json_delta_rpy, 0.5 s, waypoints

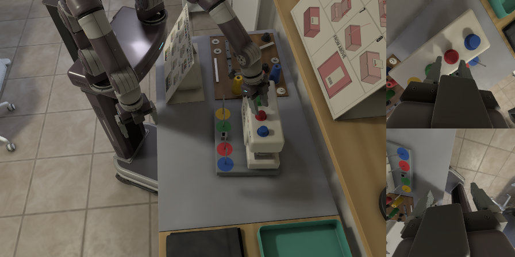R 275 -329 377, 0 0 -100, -64 -76 0, 94. L 607 -46 287, 33 -14 -93, -40 -92 0, 43. Base. Camera 696 -778 1226, -25 49 -83, 92 39 -5

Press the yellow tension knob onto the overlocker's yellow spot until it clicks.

{"right": {"position": {"x": -0.4, "y": 0.6, "z": 0.2}, "rotation": {"roll": 0.0, "pitch": -0.1, "yaw": 0.0}}, "left": {"position": {"x": -50.2, "y": 104.4, "z": 26.7}, "rotation": {"roll": 0.7, "pitch": -1.9, "yaw": 5.8}}}
